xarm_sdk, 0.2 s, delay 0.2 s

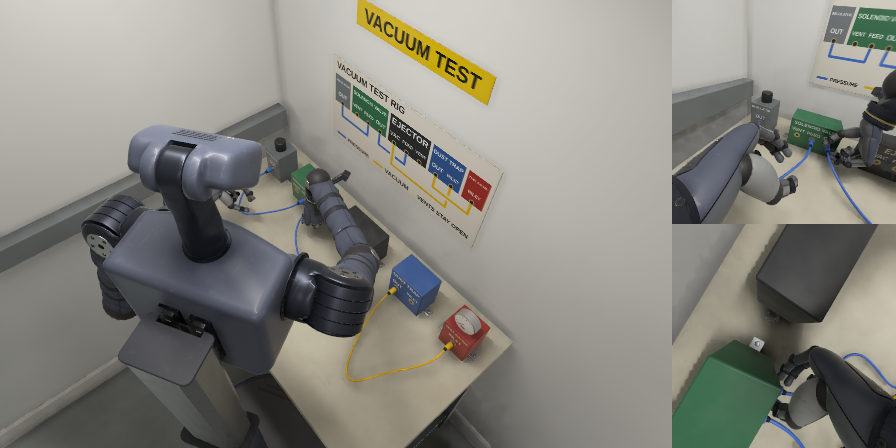R 582 55 57, 41 60 -69, -45 -52 -72, 26, tips 15 26 124, 24 68 125, 6 67 125, -10 41 65, -22 39 60. L 489 223 132, 19 -72 -67, -98 -13 -13, 26, tips 15 -26 124, 23 -67 125, 6 -67 125, -10 -40 66, -22 -39 60. Base. Camera -296 -352 1246, 57 21 -79, 35 -94 1
right.set_servo_cartesian([582.4, 55.4, 57.5, -133.7, 3.2, -37.5])
right.set_gripper_position(234)
right.move_thumb(15.1, 26.1, 124.0)
right.move_index(23.7, 67.9, 124.9)
right.move_middle(6.2, 67.3, 124.9)
right.move_ring(-9.8, 40.9, 64.9)
right.move_little(-21.6, 38.8, 59.8)
left.set_servo_cartesian([489.3, 222.8, 131.9, -168.9, -47.0, -90.4])
left.set_gripper_position(234)
left.move_thumb(15.1, -25.8, 124.2)
left.move_index(23.5, -67.1, 125.2)
left.move_middle(5.9, -67.2, 125.4)
left.move_ring(-9.9, -40.2, 66.0)
left.move_little(-21.6, -38.7, 59.8)
base.move(0.0, 0.0, 0.0)

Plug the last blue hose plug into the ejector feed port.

right.set_servo_cartesian([570.9, 47.7, 72.0, -133.7, 3.1, -37.5])
right.set_gripper_position(237)
right.move_thumb(15.0, 26.0, 124.0)
right.move_index(23.7, 68.0, 124.9)
right.move_middle(6.3, 67.2, 125.0)
right.move_ring(-9.8, 39.9, 65.9)
right.move_little(-21.4, 38.9, 60.1)
left.set_servo_cartesian([489.1, 222.8, 132.1, -168.9, -47.0, -90.4])
left.move_thumb(15.4, -25.2, 124.4)
left.move_middle(5.9, -67.1, 125.3)
left.move_little(-21.4, -38.6, 59.8)
base.move(0.1, 0.0, 0.0)
